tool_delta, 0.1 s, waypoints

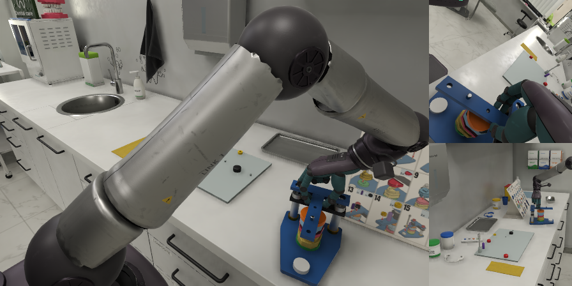R 244 415 476, -2 100 2, -88 -3 47, 24, tips 15 28 124, 24 67 125, 7 67 125, -10 43 56, -22 42 51. Base. Camera 549, 0 48 88, 100 1 0

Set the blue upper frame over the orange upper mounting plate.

R500499513501501499486t500509498i499497499m500495498r500500500l501499500 B500500500
